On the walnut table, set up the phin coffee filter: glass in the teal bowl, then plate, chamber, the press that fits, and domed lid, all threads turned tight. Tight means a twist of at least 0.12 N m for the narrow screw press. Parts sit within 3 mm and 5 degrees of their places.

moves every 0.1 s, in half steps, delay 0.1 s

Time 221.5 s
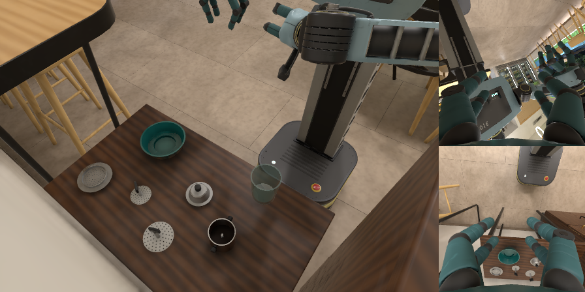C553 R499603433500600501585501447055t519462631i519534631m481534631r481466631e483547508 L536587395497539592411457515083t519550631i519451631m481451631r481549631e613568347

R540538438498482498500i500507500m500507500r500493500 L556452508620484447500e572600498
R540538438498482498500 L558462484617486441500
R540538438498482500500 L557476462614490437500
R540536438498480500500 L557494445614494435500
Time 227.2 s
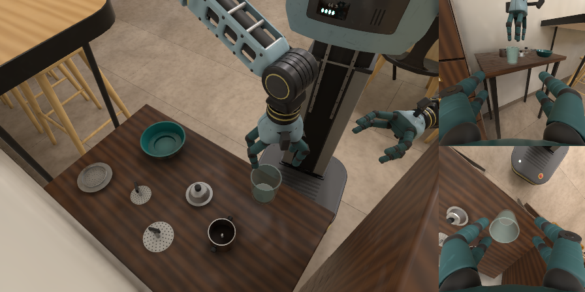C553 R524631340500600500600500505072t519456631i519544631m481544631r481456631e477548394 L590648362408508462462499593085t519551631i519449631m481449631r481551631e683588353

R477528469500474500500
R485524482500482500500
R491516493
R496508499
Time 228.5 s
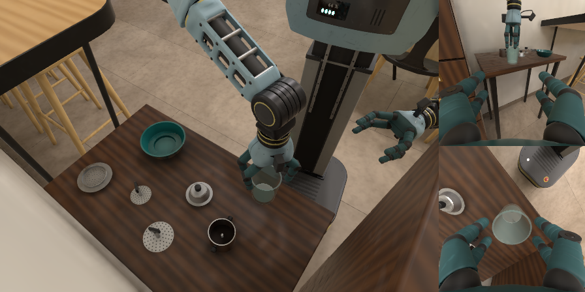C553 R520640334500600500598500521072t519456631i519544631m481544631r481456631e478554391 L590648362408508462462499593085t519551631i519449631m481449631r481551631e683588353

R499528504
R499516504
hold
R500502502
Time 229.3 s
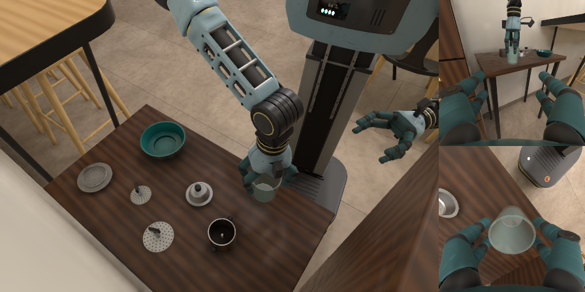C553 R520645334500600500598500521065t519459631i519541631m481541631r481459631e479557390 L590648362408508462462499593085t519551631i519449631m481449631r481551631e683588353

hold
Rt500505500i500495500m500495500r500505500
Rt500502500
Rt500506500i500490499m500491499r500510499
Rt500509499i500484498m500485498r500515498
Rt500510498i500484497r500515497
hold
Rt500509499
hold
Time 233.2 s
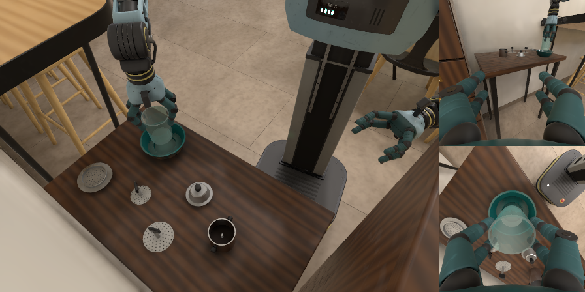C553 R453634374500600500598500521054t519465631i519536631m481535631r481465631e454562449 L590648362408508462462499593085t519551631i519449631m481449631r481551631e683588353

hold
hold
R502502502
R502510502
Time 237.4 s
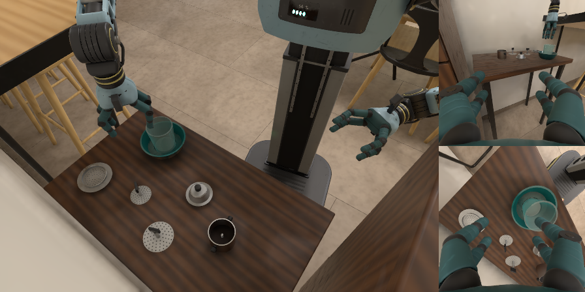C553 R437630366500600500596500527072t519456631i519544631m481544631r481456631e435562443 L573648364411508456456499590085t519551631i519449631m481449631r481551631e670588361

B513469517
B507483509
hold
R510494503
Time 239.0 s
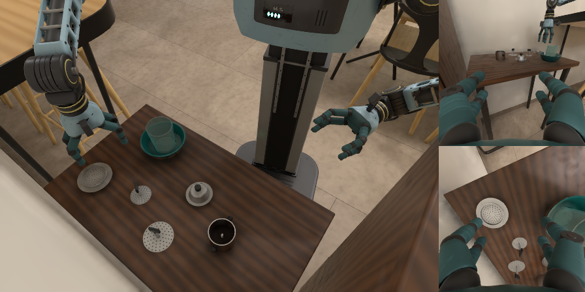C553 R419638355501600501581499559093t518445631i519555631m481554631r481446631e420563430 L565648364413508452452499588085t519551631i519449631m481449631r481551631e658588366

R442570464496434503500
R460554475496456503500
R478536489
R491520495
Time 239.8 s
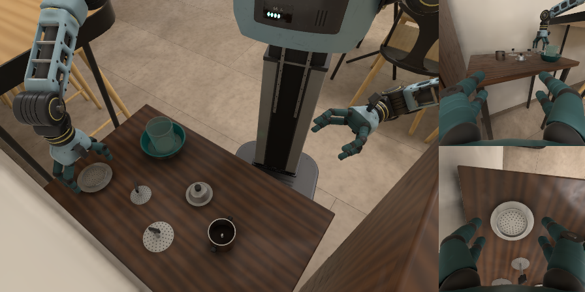C553 R409652349500600500552500585095t518444631i519556631m481555631r481445631e422568419 L565648365412508452452499588085t519551631i519449631m481449631r481551631e658588366

hold
R502512502
R502524502
R502538502
R502544502
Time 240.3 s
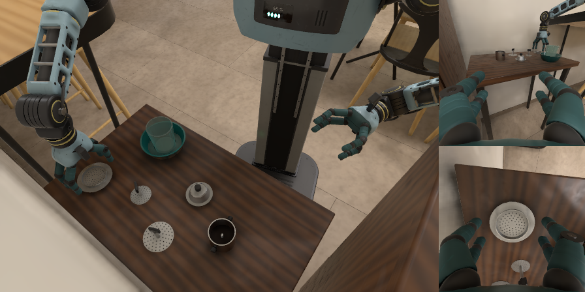C553 R409654349500600500552500585095t518444631i519556631m481555631r481445631e422569418 L565648365412508452452499588085t519551631i519449631m481449631r481551631e658588366

R502540502
R500530502
R500516502
hold
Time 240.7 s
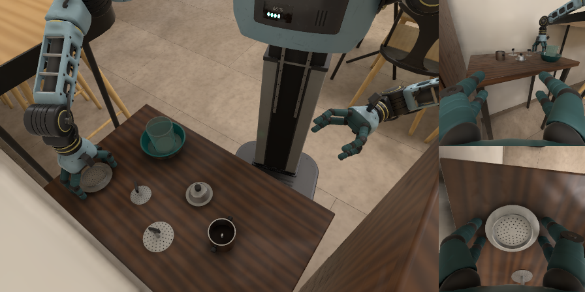C553 R409660349500600500553500585095t518444631i519556631m481555631r481445631e423572416 L565648364412508452452499588085t519551631i519449631m481449631r481551631e658588366

R502502502
Rt500507500i500495500m500495500r500506500
Rt500504500i500499500m500499500r500502500
Rt500505501i500493501m500493501r500508501
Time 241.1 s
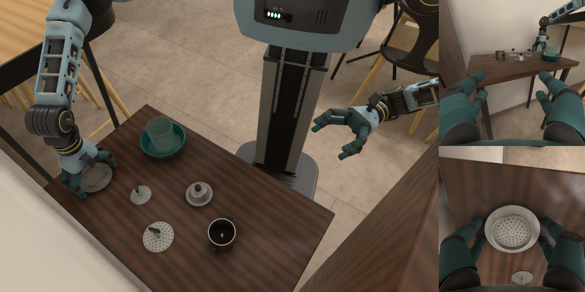C553 R409661349500600500552500585091t518447631i519554631m481554631r481446631e423572416 L565648365412508452452499588085t519551631i519449631m481449631r481551631e658588366

Rt500508501i500486501m500486501r500514501
Rt500510501i500483501m500483501r500517501
Rt500509500
Rt500508500i500486500m500486500r500514500
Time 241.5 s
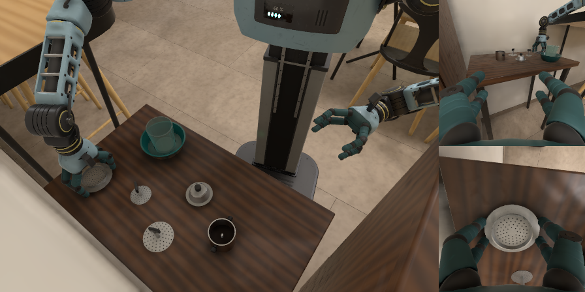C553 R409660349500600500552500585080t519452632i519549632m481549632r481452632e423572416 L565648365412508452452499588085t519551631i519449631m481449631r481551631e658588366

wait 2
Rr500513500
hold
R500492502e500490498
R500472502
R500440502500496500500
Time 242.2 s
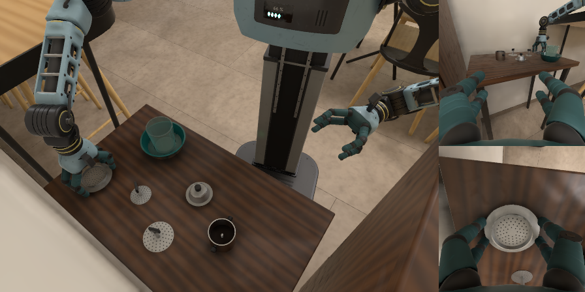C553 R409660349500600500552500585080t519452631i519548632m481548632r481452631e423572416 L565648364412508452452499588085t519551631i519449631m481449631r481551631e658588366

R505404505500486500500
R520388513500474500500
R544388526500462500500
R573410542500452500500
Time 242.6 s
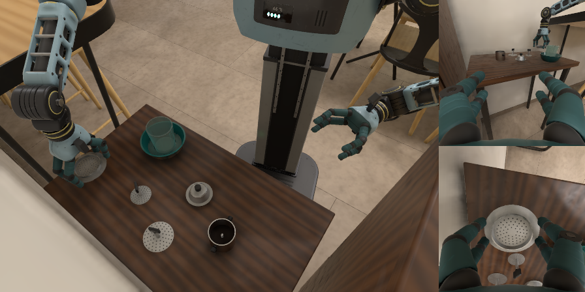C553 R410646350500600500545500589080t519452631i519548631m481548632r481452631e422567420 L565648365412508452452499588085t519551631i519449631m481449631r481551631e658588366

R595434555502444500500
R608456564502438500500
R617468568502434500500
R619474570502434498500
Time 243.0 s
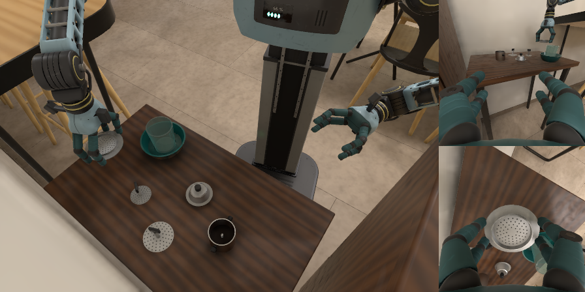C553 R425635358499600499515501599080t519452631i519548631m481548632r481452631e420563431 L565648365412508452452499588085t519551631i519449631m481449631r481551631e658588366

R621476572502438498500
R615482569502444498500e501498534
R606492564502454498500
R586508550502466498500
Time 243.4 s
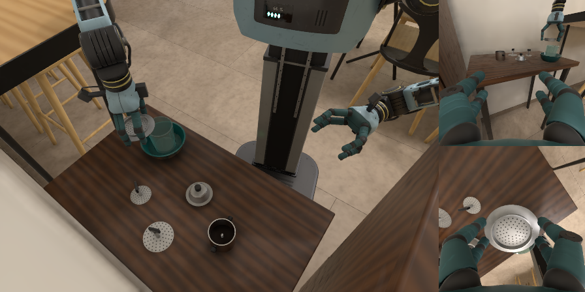C553 R444632368499600499482501598080t519452631i519548631m481548632r481452631e420564440 L565648365412508452452499588085t519551631i519449631m481449631r481551631e658588366

R557522534502478498500
R531526520502486498500
R513520508
hold
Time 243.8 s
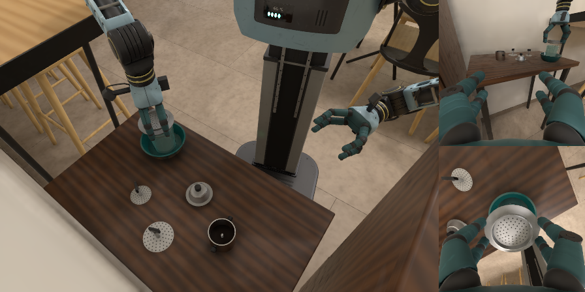C553 R453635373500600500469500595080t519452631i519548631m481548632r481452631e420564441 L565648364412508452452499588085t519551631i519449631m481449631r481551631e658588366

hold
hold
hold
R501502504
R503506504
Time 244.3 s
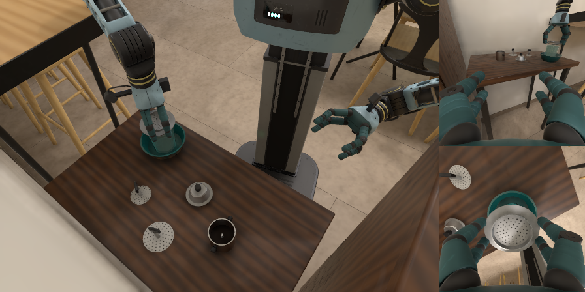C553 R453636374500600500468500595080t519452631i519548631m481548632r481452631e420565440 L565648364412508452452499588085t519551631i519449631m481449631r481551631e658588366

R503512504
R503518504
R501518504
R501516504
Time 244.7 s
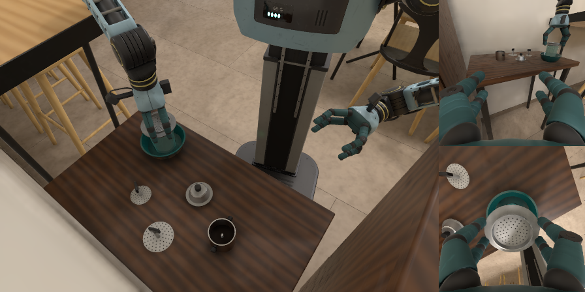C553 R454638374500600500469500595080t519452631i519548631m481548632r481452631e420565440 L565648364412508452452499588085t519551631i519449631m481449631r481551631e658588366

R500510502
hold
hold
hold
Rt500504500i500494500m500494500r500507500
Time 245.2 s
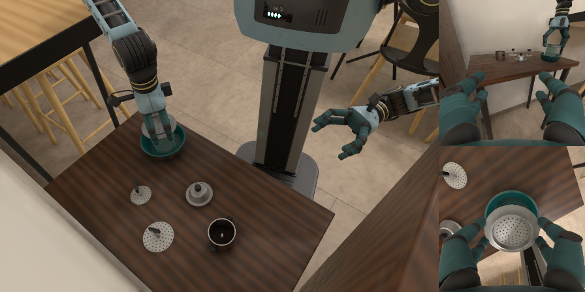C553 R454640374500600500469500595081t519452631i519549631m481549631r481452631e420566440 L565648364412508452452499588085t519551631i519449631m481449631r481551631e658588366

R500498502t500499500i500499500m500499500r500499500
Rt500498500i500502500m500502500r500498500
Rt500496500i500504500m500504500r500496500
Rt500494500i500507500m500507500r500494500
R500496502t500494500r500494500
R502480500i500503500m500504500r500496500
R507460493
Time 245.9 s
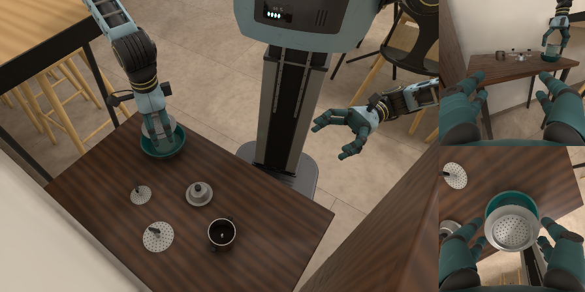C553 R454639374500600500469500595094t519445631i519555631m481555631r481445631e420566440 L565648364412508452452499588085t519551631i519449631m481449631r481551631e658588366

R523448464500494500500
R543450433500486500500
R561466403500478500500
R573486385500470500500t500506500i500495500m500495500r500505500e532462354
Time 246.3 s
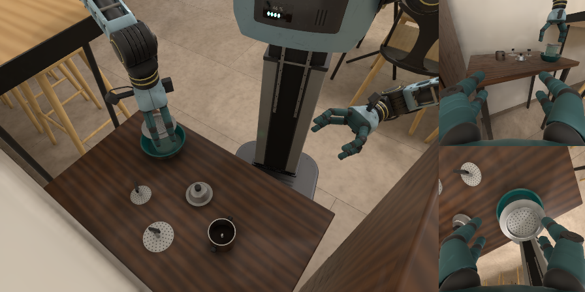C553 R457632367500600500465500593095t519444631i519555631m481556631r481445631e420563435 L565648365413508452452499588085t519551631i519449631m481449631r481551631e658588366

R578500378500464500500t500512500i500489500m500489500r500511500e545472350
R579508376498458500500i500489500r500511500e558484354
R580510378498454500500t500511500i500489500m500489500r500511500e568496365
R579510376498452498500t500504500i500491500m500491500r500509500e577504374
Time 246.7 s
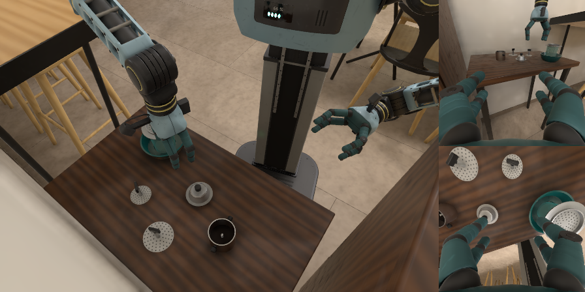C553 R469632347499600501446499584075t519455631i519546631m481547631r481454631e426558410 L565648364413508452452499588085t519551631i519449631m481449631r481551631e658588366

R579510376496452499500t500505500i500496500m500496500r500504500
R579510376496454499500i500496500m500496500r500504500
R579512376496456499500t500503500i500497500m500497500r500503500
R576516378496458499500t500506499i500490499m500490499r500510499
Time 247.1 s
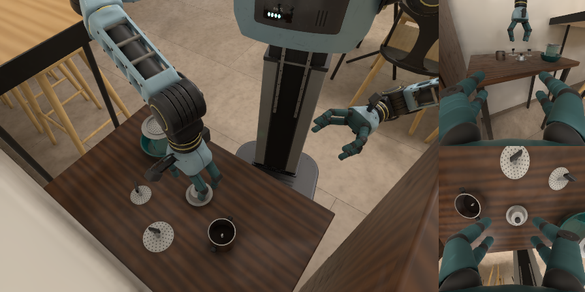C553 R481633326500600501426499567063t519460631i519540631m481541631r481460631e439559390 L565648364413508452452499588085t519551631i519449631m481449631r481551631e658588366

R567530391496464501500t500502500i500498500m500498500r500502500
R556546411496470501500t500499500i500501500r500499500
R538554442496480501500t500498500m500503500
R520552469496488501500
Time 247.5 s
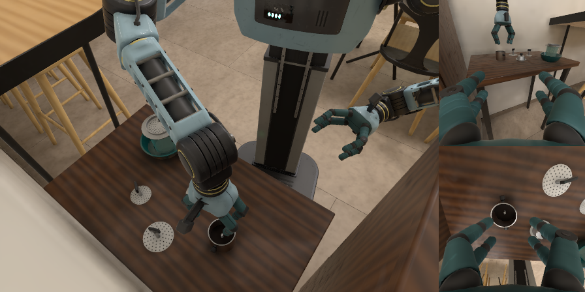C553 R492639309500600501414499552058t519462631i519537631m481537631r481463631e457565376 L565648364413508452452498588085t519551631i519449631m481449631r481551631e658588366

R506538487496494501500
R500524498
R498512500
hold
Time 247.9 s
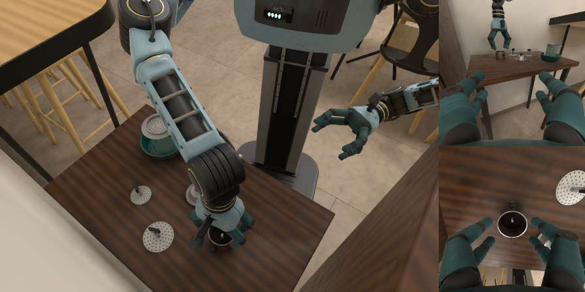C553 R494644306500600500412500548060t519462631i519538631m481538631r481462631e463570373 L565648364412508452452499588085t519551631i519449631m481449631r481551631e658588366

R498502502
hold
hold
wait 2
R497498505
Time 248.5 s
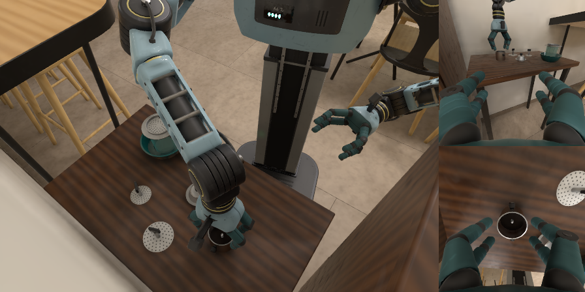C553 R494645306499600500412500548060t519462631i519538631m481538631r481462631e463571373 L565648364412508452452499588085t519551631i519449631m481449631r481551631e658588366

hold
hold
hold
hold
R498512502
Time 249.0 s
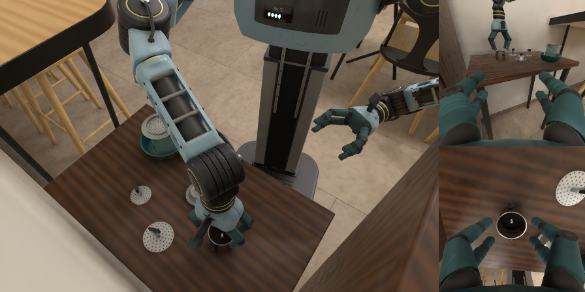C553 R494645306499600500412500548060t519462631i519538631m481538631r481462631e462570374 L565648364412508452452499588085t519551631i519449631m481449631r481551631e658588366

R498526502
R499538504500498498500
R499542504
R499536504
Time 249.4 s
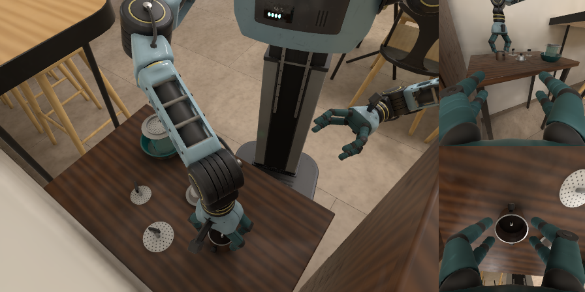C553 R493649306500600500412500548060t519462631i519538631m481538631r481462631e463572373 L565648364412508452452498588085t519551631i519449631m481449631r481551631e658588366

R498528502500500500500
R498516502
hold
hold
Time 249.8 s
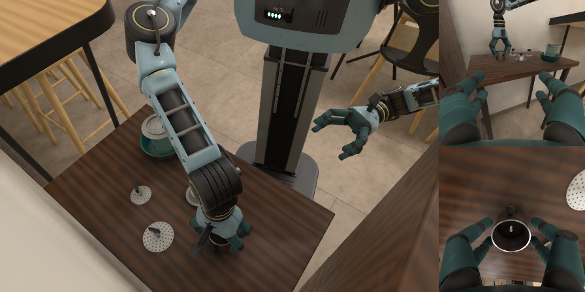C553 R493654306500600500412500548060t519462631i519538631m481538631r481462631e464575373 L565648364412508452452499588085t519551631i519449631m481449631r481551631e658588366

Rt500506500i500494500m500494500r500506500
Rt500512500i500488500m500488500r500512500
Rt500512500m500488500r500512500
Rt500501500i500497499m500497499r500503499
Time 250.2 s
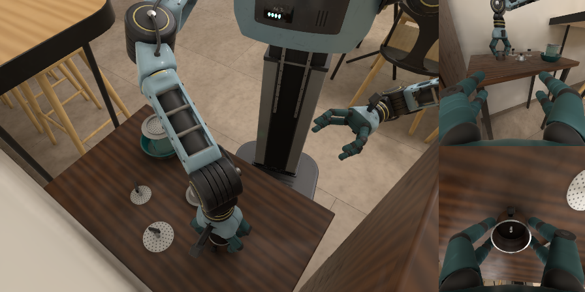C553 R493654306500600500412500548047t519469631i519532632m481532631r481468631e464576373 L565648364412508452452499588085t519551631i519449631m481449631r481551631e658588366

Rt500506499i500489498m500489498r500511498
Rt500512497i500480495m500479495r500519495
Rt500515496i500477493m500476493r500523493
Rr500523493
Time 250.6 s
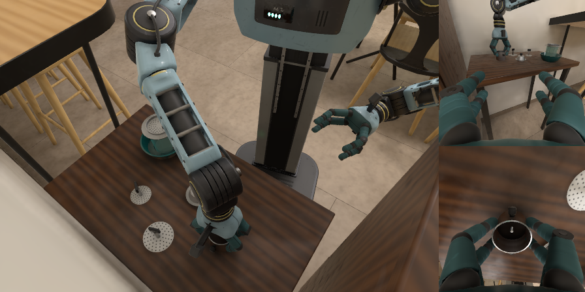C553 R493654306500600500412500548043t519471631i519530631m481530631r481469631e464576373 L565648364412508452452499588085t519551631i519449631m481449631r481551631e658588366

Ri500479494
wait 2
R499474504
R497450508500502500500
R484422529500508500500
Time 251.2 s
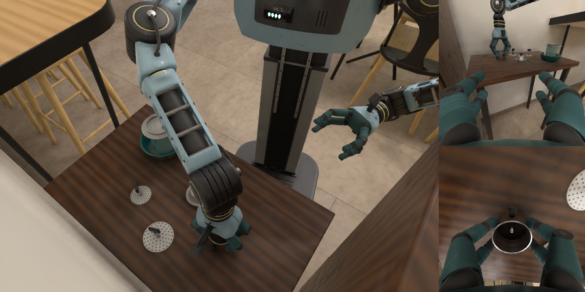C553 R493653306500600500412500548041t519471630i519529631m481530631r481470631e464575373 L565648364412508452452498588085t519551631i519449631m481449631r481551631e658588366

R469408553500514500500
R449416582500522500500
R436432604500530500500e395436571
R428450619502536498500
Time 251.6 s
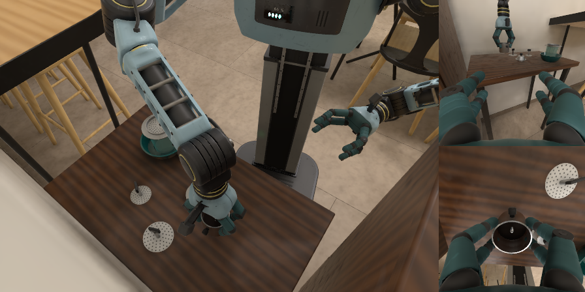C553 R490641312500600499415500553041t519471630i519529631m481530631r481470631e453566378 L565648364412508452452498588085t519551631i519449631m481449631r481551631e658588366

R425458626502542498500
R425462628504544499500
R425464628504546499500
R425464628504546499500
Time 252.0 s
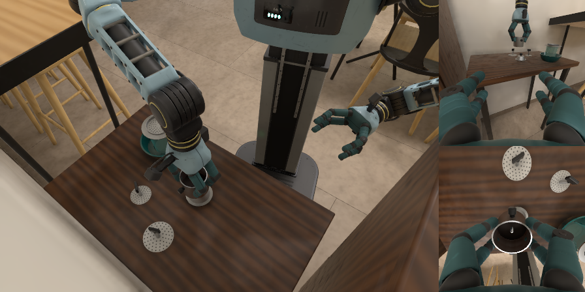C553 R478633331500600498429501570041t519471630i519529631m481530631r481470631e436558394 L565648364412508452452498588085t519551631i519449631m481449631r481551631e658588367

R425464628504546499500
R425464628504544499500
R427466625504542499500
R428472621504536499500
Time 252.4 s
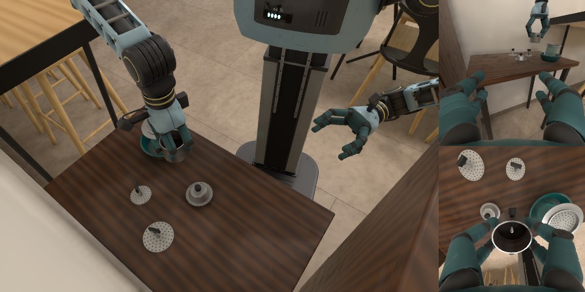C553 R466627352500600499449501586041t519471630i519529631m481530631r481470631e424557415 L565648364412508452452499588085t519551631i519449631m481449631r481551631e658588367

R435480614504532499500
R450500590502524500500
R466518561502516502500
R482524533
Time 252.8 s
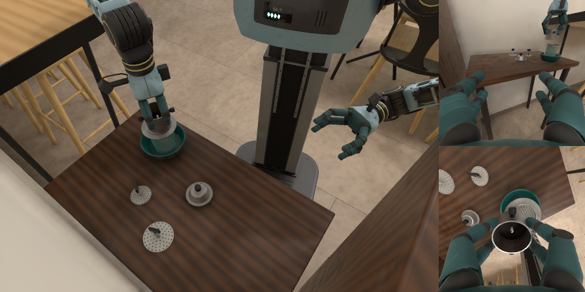C553 R455624370501600499465501594041t519471630i519529631m481530631r481470631e420562438 L565648365412508452452499588085t519551631i519449631m481449631r481551631e658588366

R492520515
hold
hold
hold
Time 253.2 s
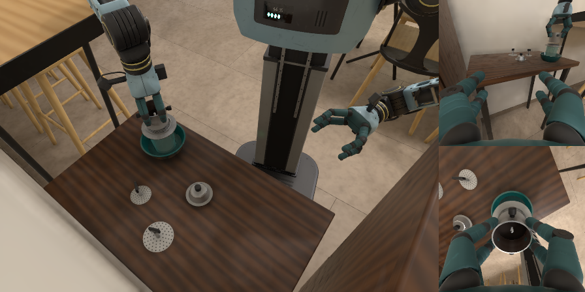C553 R453627374500600500469500595041t519471630i519529631m481530631r481470631e420564442 L565648364412508452452499588085t519551631i519449631m481449631r481551631e658588366

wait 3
R502500502
hold
hold
R502500502
R504504499
